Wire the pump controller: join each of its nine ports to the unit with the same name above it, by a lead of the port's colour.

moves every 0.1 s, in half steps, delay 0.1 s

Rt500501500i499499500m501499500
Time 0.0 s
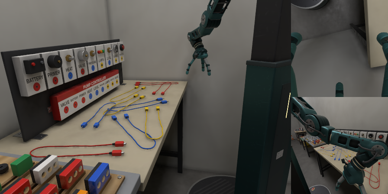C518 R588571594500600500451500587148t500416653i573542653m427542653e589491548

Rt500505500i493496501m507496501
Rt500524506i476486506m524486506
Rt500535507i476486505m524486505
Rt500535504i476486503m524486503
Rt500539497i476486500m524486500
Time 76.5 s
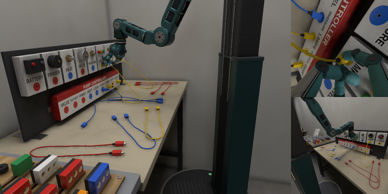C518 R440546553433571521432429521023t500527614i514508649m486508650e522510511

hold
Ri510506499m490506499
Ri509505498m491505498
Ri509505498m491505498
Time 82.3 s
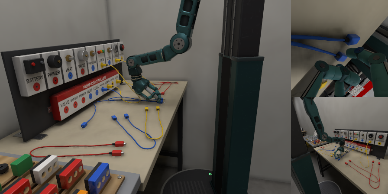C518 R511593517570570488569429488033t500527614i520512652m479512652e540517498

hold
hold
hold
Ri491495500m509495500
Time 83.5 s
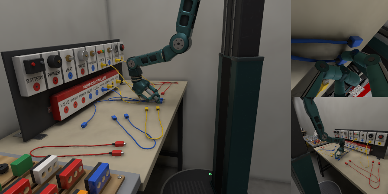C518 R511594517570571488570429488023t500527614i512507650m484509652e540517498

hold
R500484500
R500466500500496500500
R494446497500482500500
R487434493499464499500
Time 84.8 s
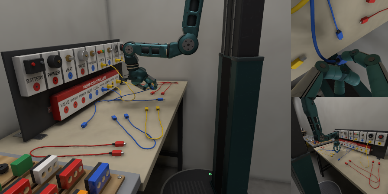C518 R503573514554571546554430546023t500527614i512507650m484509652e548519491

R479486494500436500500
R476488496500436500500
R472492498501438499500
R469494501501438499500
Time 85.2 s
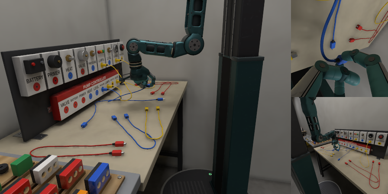C518 R497570513526571565527429566023t500527614i512507650m484509652e553519491

R463498504500438500500
R459502505499436499500
R456506508499436499500
R454508511500436500500
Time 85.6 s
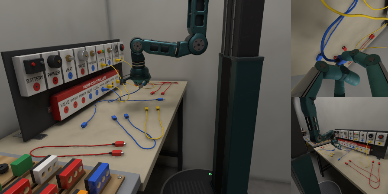C518 R488570514495571570493429570023t500527614i512507650m484509652e556519491

R449512513501436501500
R445514514500436500500
R441516516500436500500
R437518517500436500500
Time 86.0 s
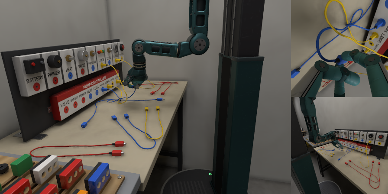C518 R476572517463571560462429560023t500527614i512507650m484509652e556519491

R435520519500436500500
R433518522500436500500
R424520525500438500500
R415520527500444500500
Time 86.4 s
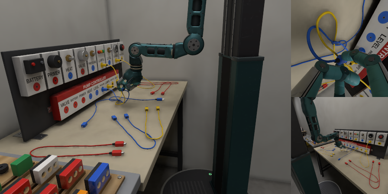C518 R461577521440571537440429537023t500527614i512507650m484509652e548519493

R416518525500460500500
R424514522500476500500
R444508516
R466504510
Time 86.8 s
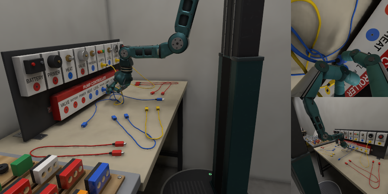C518 R444580525432571521432429520023t500527614i512507650m484509652e532516498

R486502503
R497500500
hold
hold
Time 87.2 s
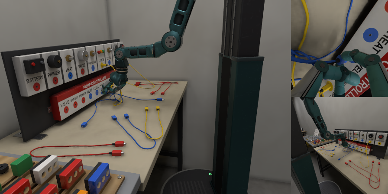C518 R441581526432571521432429520023t500527614i512507650m484509652e530515499

R494500500501500501500
R490500502500500503500
R487498502
R485498505
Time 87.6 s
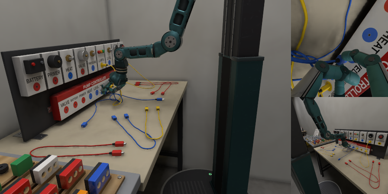C518 R440581526432570521433428520023t500527614i512507650m484509652e529515499

R485500505
R483500506
R487500505
R490500502
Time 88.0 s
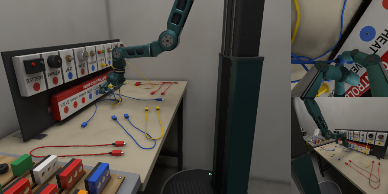C518 R436581527432570521433429520023t500527614i512507650m484509652e525513500

R493500502501500501500
hold
hold
R483500503
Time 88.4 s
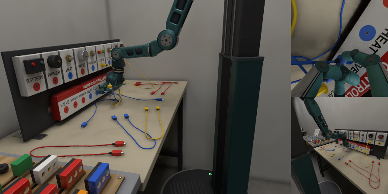C518 R436581528431570521433428520023t500527614i511507650m484509652e525513500

R471500508
R465500511
R462496511
R471498508
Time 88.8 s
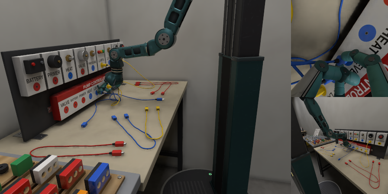C518 R433581528432570521433429520022t500527614i511506649m484509651e520511502

hold
hold
R480498506
R489498503
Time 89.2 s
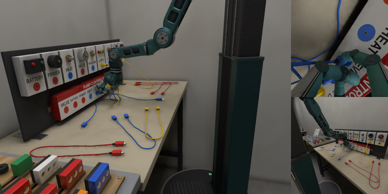C518 R433581528432570521433429520022t500527614i511506649m484509651e521511501

R496498502
R500498500
R501498499
R500498500
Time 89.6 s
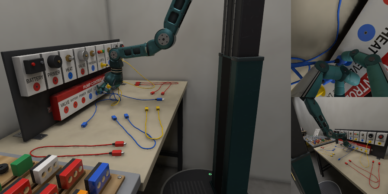C518 R433581528431570521433428520023t500527614i511506649m484509651e523512501

hold
hold
Ri509505498m492505500
Rm489506499
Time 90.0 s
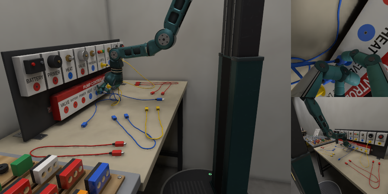C518 R433581528431570521433428520024t500527614i512507649m483510651e523512501

Ri509505498m490506498
Ri511506501m494503500
Ri504502504m502499502
Ri500500504m505497502
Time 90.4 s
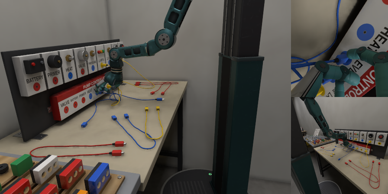C518 R433581528431569521433428520040t500527614i524514649m474515651e523512501

Ri497498503
hold
Ri498499501
hold
hold
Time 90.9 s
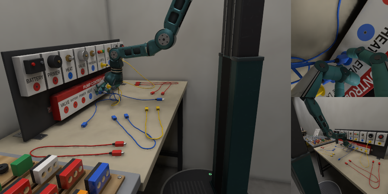C518 R433581528431570521433428520034t500527614i521512652m479512652e523512501

hold
R511494497
R524486489
R539474473500490500500
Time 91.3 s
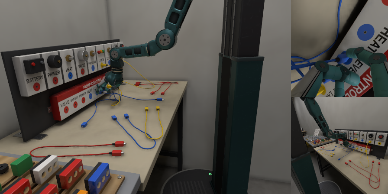C518 R436579527431570521433428520034t500527614i520512652m479512652e526513500

R545466455500478500500
R533468435500462500500
R513472422500450500500
R496478417500442500500
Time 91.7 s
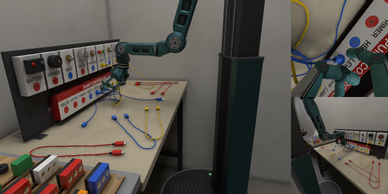C518 R443573514428570503430428502033t500527614i520512652m479512652e535516496

R488484417499440499500
R482484417499440499500
R482484417500440500500
R483484416500440500500
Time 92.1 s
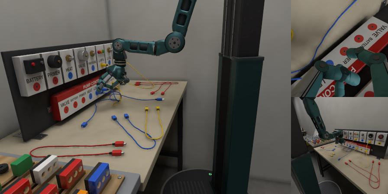C518 R440569495434570472436429472034t500527614i520512652m479512652e531516495

R482482414500440500500
R480482416500440500500
R480484416500440500500
R479484414501440499500
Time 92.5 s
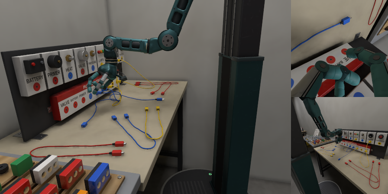C518 R436566476453570447454429447034t500527614i520512652m479512652e521512493

R479484417501442499500
R481484427500450500500
R485488440499460499500
R490490458500472500500
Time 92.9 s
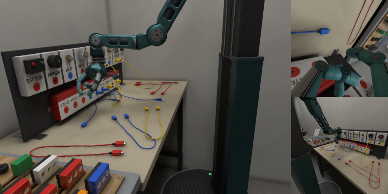C518 R433563460476571433476429433034t500527614i520512652m479512652e508505489

R494494475500482500500
R497496489500490500500
hold
R500500500
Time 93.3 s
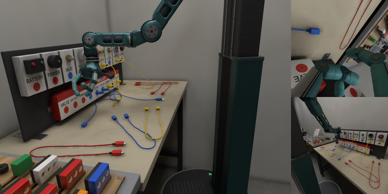C518 R432562456483571431482429432034t500527614i520512652m479512652e505503488

hold
hold
hold
R500504500
R500516500e500516500
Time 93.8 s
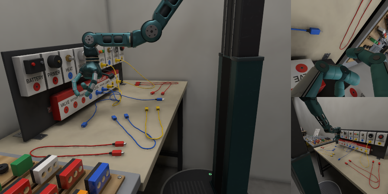C518 R432562456482571432482429432033t500527614i520512652m479512652e505503488

R500532500e500534500
R500548500e500544500
R500554500e500544500
R500548500e500542500
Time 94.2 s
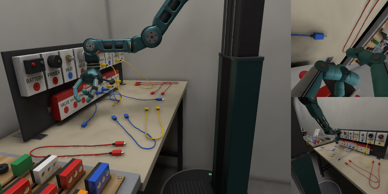C518 R432571456482571432482429432034t500527614i520512652m479512652e505511488

R500542500e500542500
R500540500e500542500
R500532500e503544500
R500516500e503532500
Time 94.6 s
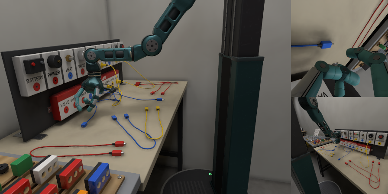C518 R432580456482571432482429432034t500527614i520512652m479512652e505520488

hold
hold
hold
hold
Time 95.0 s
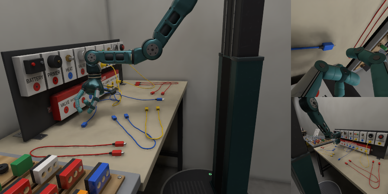C518 R432580456482571432482429432034t500527614i520512652m479512652e505522488

R500510500500498500500
R499520501500496500500
R496536502500492500500
R493548502500492500500
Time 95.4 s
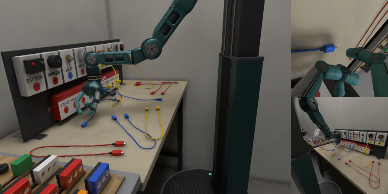C518 R432585456485571431484429431034t500527614i520512652m479512652e503520488

R490548505500494500500
R489542506
R490528505
R493518502
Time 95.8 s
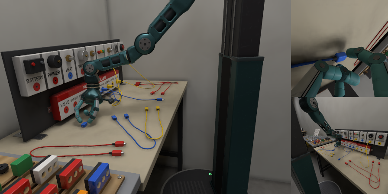C518 R430593457487570430486429431033t500527614i520512652m479512652e496514488

hold
hold
hold
hold
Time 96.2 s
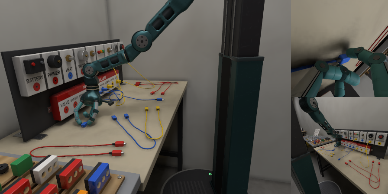C518 R430594457486571430486429431034t500527614i520512652m479512652e494512488

hold
Ri490494501m510494501
Ri483490492m517490493
Ri481489490m518490491
Ri480489488m520489488
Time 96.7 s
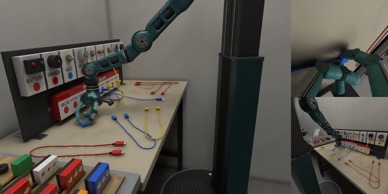C518 R430594457486571431486429431023t500527614i514508651m486508651e495513488

Ri481489487m519489487
hold
hold
hold
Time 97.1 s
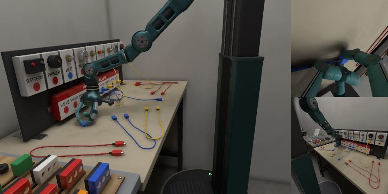C518 R430594457486571431486429431023t500527614i514508651m486508651e495513488

hold
hold
R506488500
R511476497
R521462492
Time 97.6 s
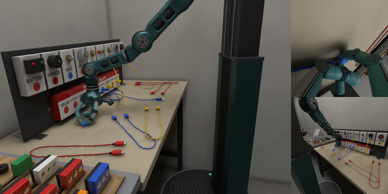C518 R430593457486571431486429431023t500527614i514508651m486508651e498516488

R527452492
R524458495
R515472495
R506486497
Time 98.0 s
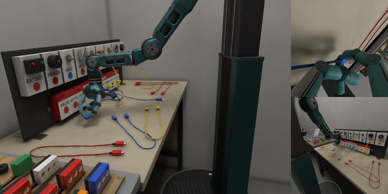C518 R435584456486571431486430430023t500527614i514508651m486508651e506522488

R501496499
hold
hold
hold
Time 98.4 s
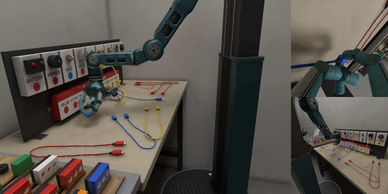C518 R435583455486571431486429431023t500527614i514508651m486508651e506522488

R500490500e500490500
R500474500e500474500
R500458500e500460500
R500448500e500456500
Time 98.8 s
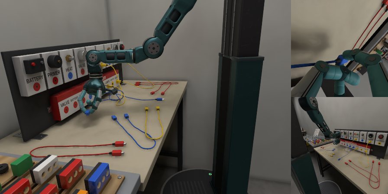C518 R435578455486571431486429431023t500527614i514508651m486508651e506518488

R500450500e500458500
R500454500e500460500
R500460500e500460500
R500464500e500458500
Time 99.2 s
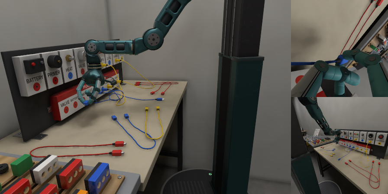C518 R435567456486571431486429431023t500527614i514508651m486508651e506509488

R500474500e499458499
hold
hold
hold
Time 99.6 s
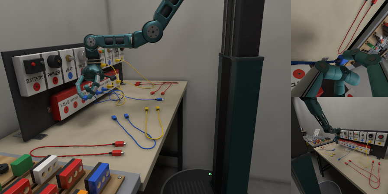C518 R436564456487571431486429431023t500527614i514508651m486508651e506503488

hold
hold
R502496513500508500500
R501492528500518500500
R500486552500532500500
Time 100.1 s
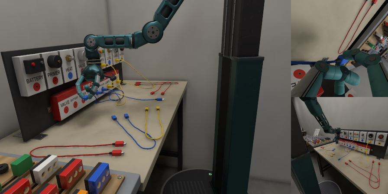C518 R435564457484571431483429431023t500527614i514508651m486508651e508505489

R499482571500544500500
R504480583500554500500
R506478588499558501500
R508476587499560501500
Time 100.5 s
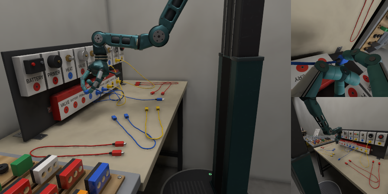C518 R435560473462571441462429441023t500527614i514508651m486508651e518510494

R511476587500562500500
R515478586500562500500
R519478581500560500500
R525478578500560500500
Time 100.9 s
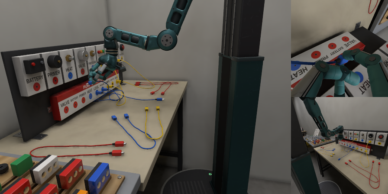C518 R437555492439570463440429464023t500527614i514508651m486508651e527514496

R531476575500560500500
R539476572500562500500
R543478571500562500500
R535478574500560500500
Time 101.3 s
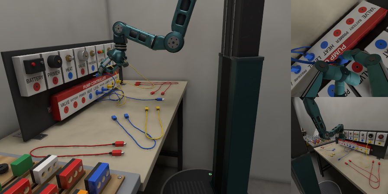C518 R444550509429570494430429494023t500527614i514508651m486508651e535516496

R518478574500556500500
R488484563500542500500
R462490546501526501500
R458496527500512500500
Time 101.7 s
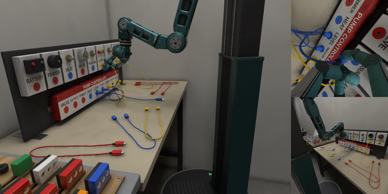C518 R446546524431570519433429519023t500527614i514508651m486508651e531515498

R469500512500504500500
R485500505
hold
hold
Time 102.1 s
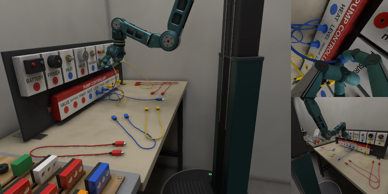C518 R440546527432570522433428521023t500527614i514508651m486508651e527514500

hold
R496500499
R489500500
R484500502
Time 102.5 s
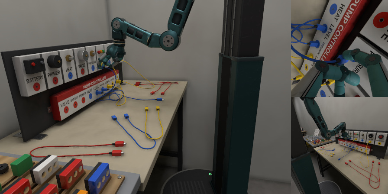C518 R440546527432570521433428521023t500527614i514508651m486508651e527514500

R485500505
R485500505
R485500505
R486500503
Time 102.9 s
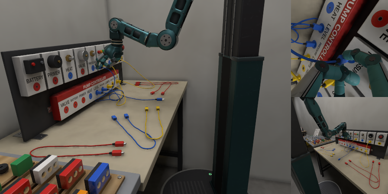C518 R436546528432570521433428521023t500527614i514508651m486508651e524512501

R489500503
hold
hold
hold
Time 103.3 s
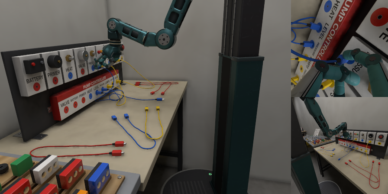C518 R435546528432570522433428521023t500527614i514508651m487508650e523512501

hold
R485500505
R473502508
R465500511
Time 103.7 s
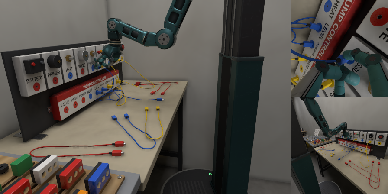C518 R434546529432570521433429521023t500527614i514508651m487507650e521511502

R464500510
R466500510
hold
R475498506
